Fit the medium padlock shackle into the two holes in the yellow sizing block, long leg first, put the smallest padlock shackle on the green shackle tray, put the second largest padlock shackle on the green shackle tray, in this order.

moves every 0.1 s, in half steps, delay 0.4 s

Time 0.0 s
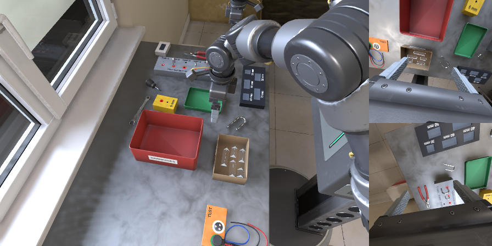C556 R546662477500600500477500403110e604568478 L519652368500600500523500597110e546552313

hold
B500500503
B500500512
B500500526
R498500497 L498500497 B500500539
R496498495 B500500550
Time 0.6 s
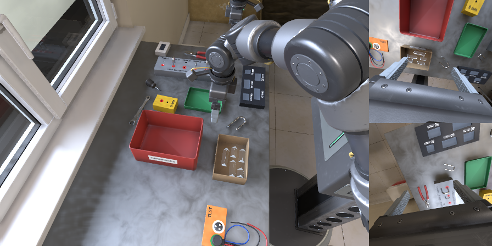C556 R546662477500600500477500403110e604568478 L519652368500600500523500597110e546552313

R496498495 L499500496 B500500559
L500500497 B500500568
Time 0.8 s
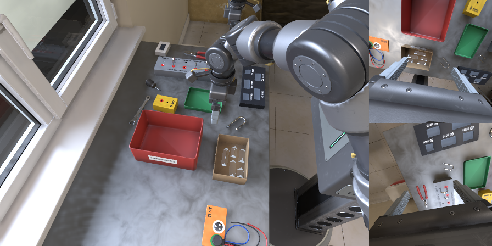C556 R543662476500600500479500402110e603568478 L519651366500600500521500598110e546552312

B500500573
L500500497 B500500578
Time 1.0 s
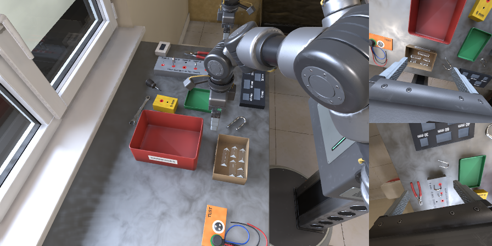C556 R535662470500600500485500401110e595568476 L517652359500600500515500599110e548552307

R499500498 B500500580
B500500580
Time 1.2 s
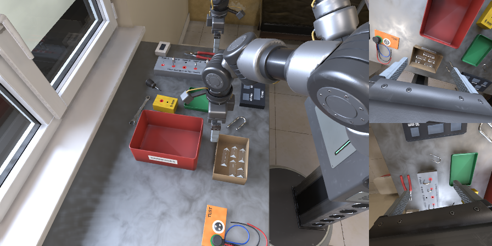C556 R523662461500600500494500400110e584568473 L515652349500600500506500600110e550552300

B500500578
R502498499 B500500572
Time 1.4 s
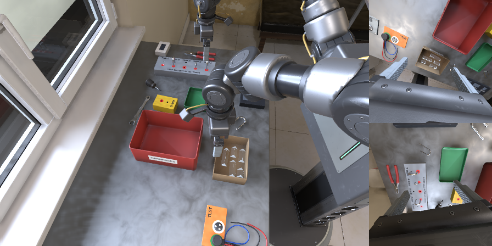C556 R510662448500600500505500400110e570568467 L515652336500600500495500600110e555552292

B500500566
B500500557
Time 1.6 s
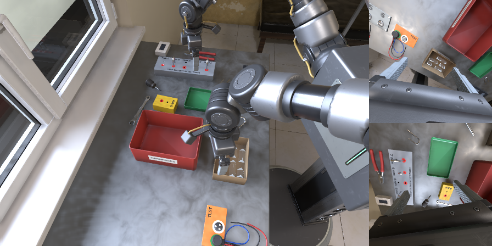C556 R498662433500600500517500401110e555568459 L516652323500600500483500599110e561552284

R501500502 B500500547
B500500535
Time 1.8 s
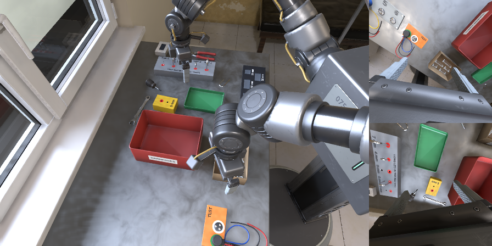C556 R488662418500600500528500404110e542568450 L518652310500600500472500596110e567552276

R501500504 L500498503 B500500524
hold
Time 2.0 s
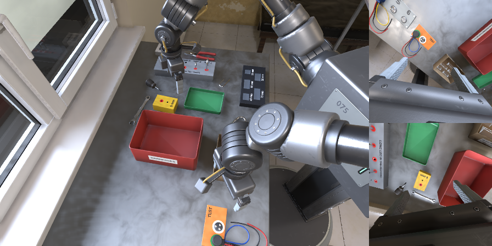C556 R481662404500600500537500407110e531568441 L522652300500600500463500593110e574552270

R502500506 L499500506
hold
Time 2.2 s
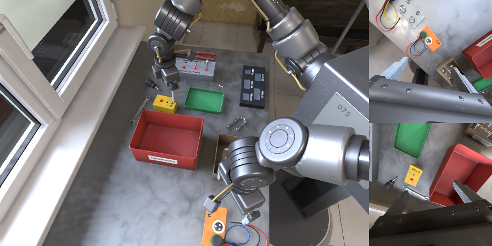C556 R477662395500600500542500409110e524568433 L524652293500600500458500591110e579552266

hold
hold
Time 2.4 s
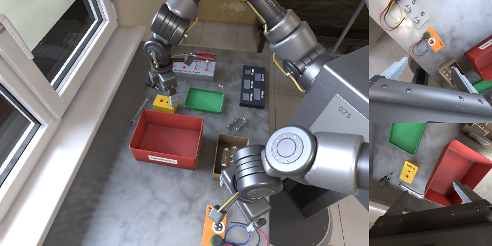C556 R476662390500600500545500411110e520568429 L526652290500600500455500589110e582552265

hold
hold
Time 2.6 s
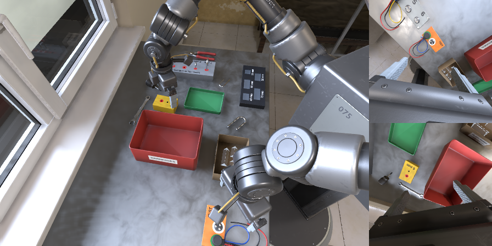C556 R476662391500600500545500411110e520568429 L526652290500600500455500589110e582552265

hold
R499500506500490500460
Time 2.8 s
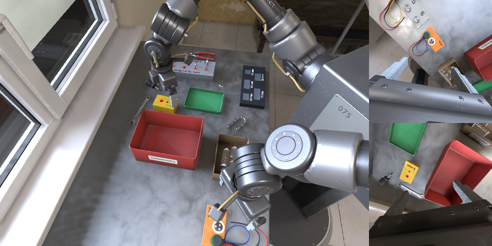C556 R476662391500600500545500411110e520568429 L525652291500600500455500589110e582552265

R499502511500480500460
R498504520500468500460
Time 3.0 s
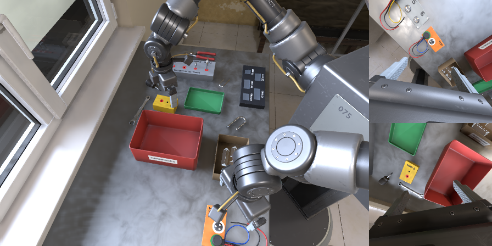C556 R476662391500600500545500411110e520568429 L525652290500600500455500589110e582552265

R497504525500462500468
R498504530500460500500
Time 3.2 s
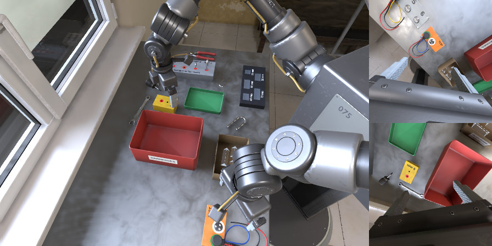C556 R476662391500600500545500411110e520568429 L525652291500600500455500589110e582552265

R498504532500460500500
R496506534500458500500
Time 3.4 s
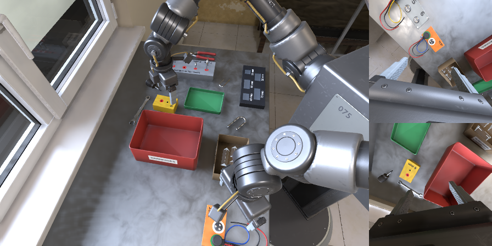C556 R476662393500600500553500415083e521568430 L525652291500600500455500589110e582552265

R496506534500458500500
R497508535500458500500
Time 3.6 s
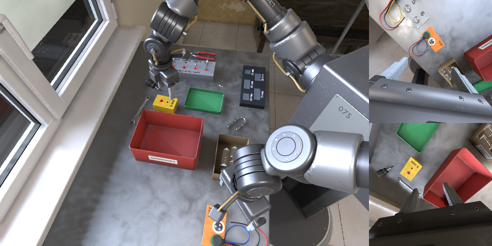C556 R475663395500600500564500423058e521568431 L525652291500600500455500589110e582552265

R497506535501460502500
R497506538501460502500
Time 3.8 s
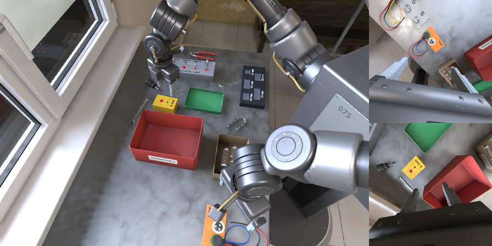C556 R475663399500600500574500433058e522568433 L525652291500600500455500589110e582552265

R497506538500458500500
R498508540500458500500
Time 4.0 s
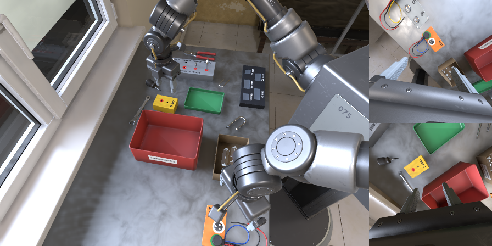C556 R475664402500600500583499445058e523569434 L525652291500600500455500589110e582552265

R498508540500458500500
R497508541500458500500
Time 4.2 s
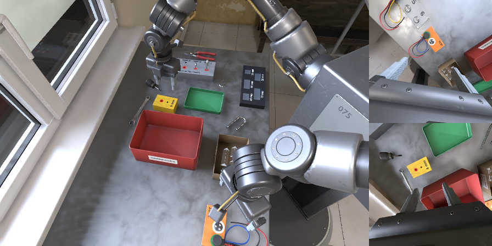C556 R474665406500600500590500457058e524569436 L525652291500600500455500589110e582552265

R498508542500458500500
R498508542501460502500
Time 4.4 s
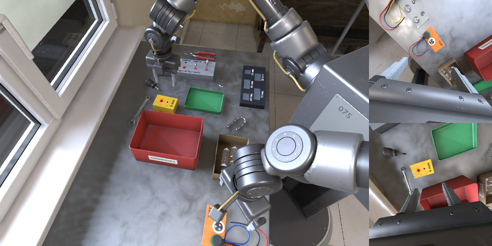C556 R474665410500600499596500471058e525569437 L525652291500600500455500589110e582552265

R499508544501460502500
R499510547500458500500
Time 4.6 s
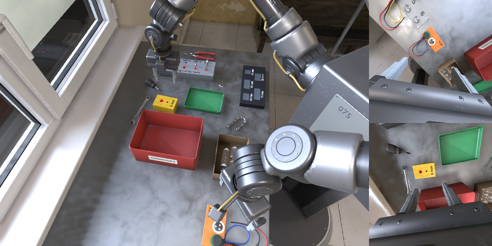C556 R474666414500600499599500485058e526570439 L525652291500600500455500589110e582552265

R497510548502458499500
R499510550502458499500
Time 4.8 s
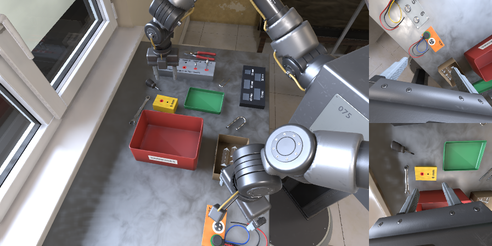C556 R474667418500600499600500499058e527570440 L525652291500600500455500589110e582552265

R499510550501460502500
R502510550500458500500
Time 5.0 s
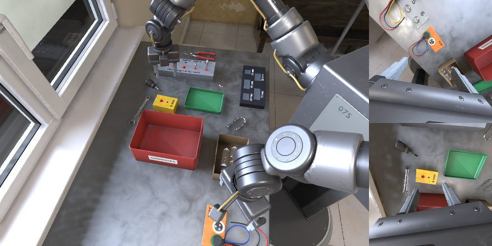C556 R473668422500600499599500513058e528570442 L525652291500600500455500589110e582552265

R501510553500458500500
R501512556500458500500
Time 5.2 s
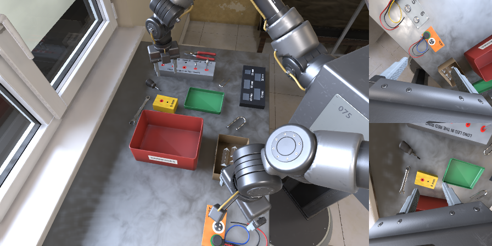C556 R473669427500600500596500528058e528571443 L525652291500600500455500589110e582552265

R501514556501460502500
R503514559501458502500
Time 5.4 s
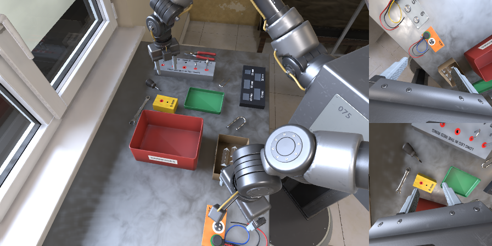C556 R473670432500600500591500541058e529571444 L525652290500600500455500589110e582552265

R503514562500458500500
R504514566500460500500
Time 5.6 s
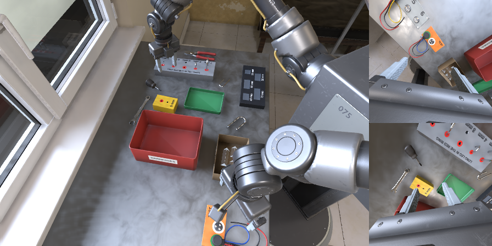C556 R473671438501600500584500554058e529572445 L525652291500600500455500589110e582552265

R505516570500460500500
R506518572500458500500
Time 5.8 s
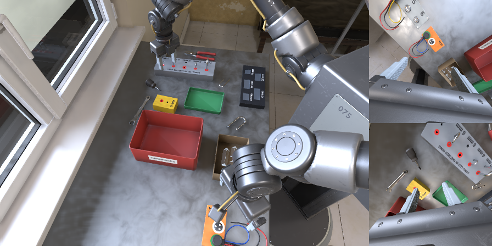C556 R473673443500600500575500566058e530572446 L525652291500600500455500589110e582552265

R507520576501458502500
R508524581501460502500
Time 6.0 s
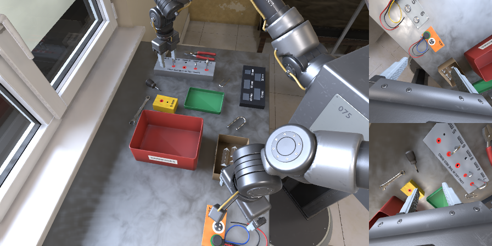C556 R474674450500600500565500576058e531573447 L525652291500600500455500589110e582552265

R511526584501460502500
R511528571500466500500
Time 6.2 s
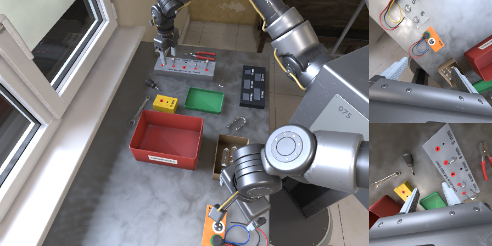C556 R474676457500600499554500584058e531574448 L525652291500600500455500589110e582552265

R507526551500476500500
R504520525500486500500
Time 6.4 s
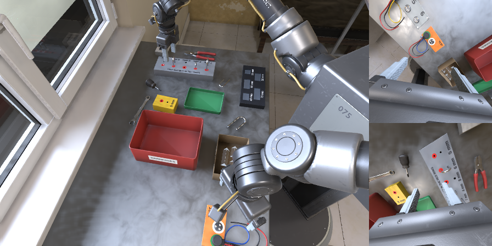C556 R475678465500600500541500591058e531576450 L525652291500600500455500589110e582552265

R502510509
R500504500
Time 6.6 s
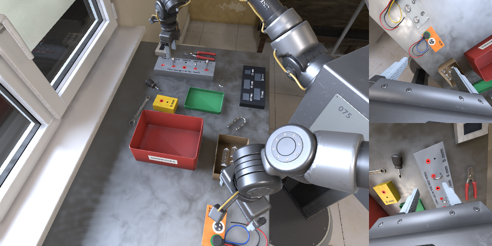C556 R476681473500600500528500596058e530578451 L525652291500600500455500589110e582552265

hold
hold
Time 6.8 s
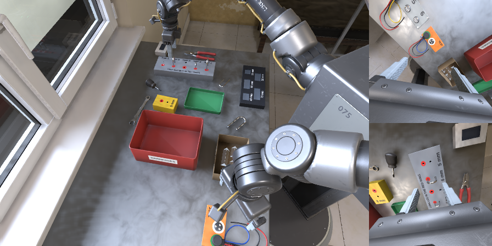C556 R476684478500600499521501598058e530581452 L525652291500600500455500589110e582552265

hold
R503522498
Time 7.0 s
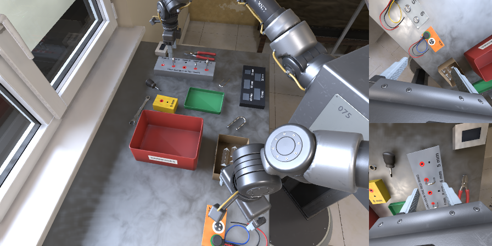C556 R476684478500600499519501598058e529582453 L525652291500600500455500589110e582552265

R502544496503500500500
R503560498
R500560500
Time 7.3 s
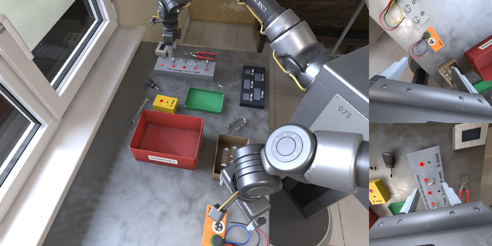C556 R476685478500600500519500598058e529582453 L525652291500600500455500589110e582552265

R502550499
R502536499
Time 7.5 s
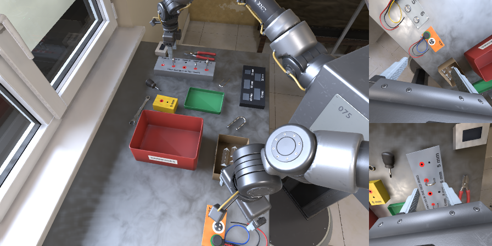C556 R477687478500600500519500598058e529583453 L525652290500600500455500589110e582552265

R502516499
hold
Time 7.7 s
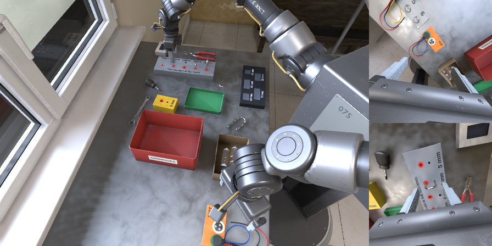C556 R477693478500600501519499598058e528586454 L525652291500600500455500589110e582552265

hold
R500500500500500500460
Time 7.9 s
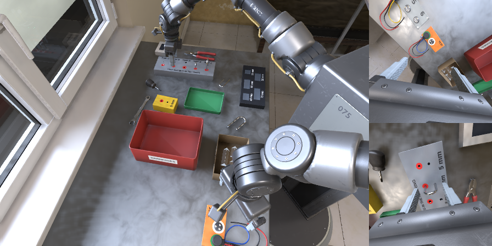C556 R477698478500600501519499598058e527590455 L525652291500600500455500589110e582552265

R500500500500500500460
R500500500500500500460
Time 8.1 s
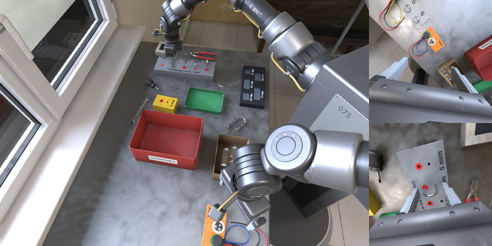C556 R477700477500600501519499598058e526591456 L525652291500600500455500589110e582552265

R500498500500500500460
R500498500500500500464
hold
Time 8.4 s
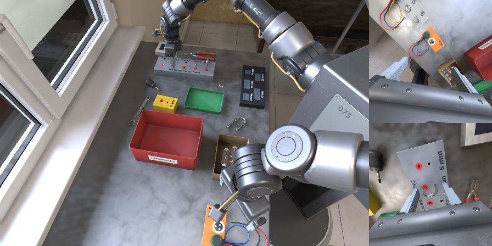C556 R477700477500600501519499598058e526591456 L525652291500600500455500589110e582552265

hold
hold
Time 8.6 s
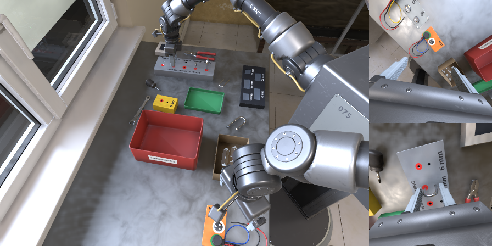C556 R477700477500600501519499598036e526592456 L525652291500600500455500589110e582552265

R502484499
R500466500
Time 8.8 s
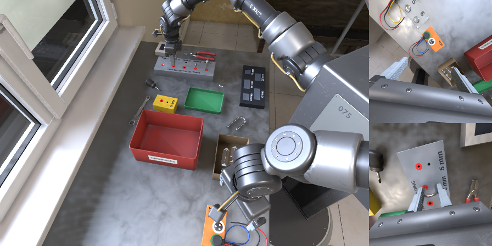C556 R477700478500600501519499598033e526592456 L525652291500600500455500589110e582552265

R500454500
R502452499
R502454499
R499456498
